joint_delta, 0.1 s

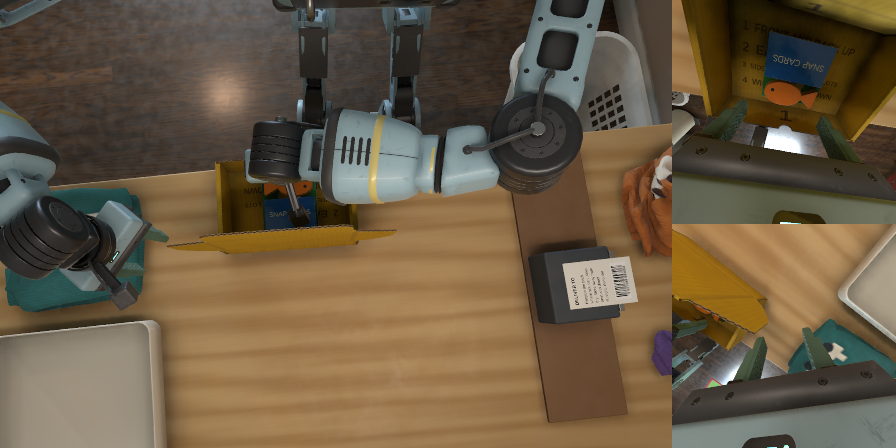R joints 118 68 -92 105 101 -84 -16, 473 -349 177, -1 20 -98, 79 -60 -13, 51. L joints 116 -11 -103 89 -82 75 -80, 336 -143 93, -12 -1 -99, 4 -100 1, 97. Torso joints 421. Base. Camera 552 -72 942, -15 1 -99, 2 100 0

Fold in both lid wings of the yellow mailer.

R500499500500500500501500 L532572521592497507464492
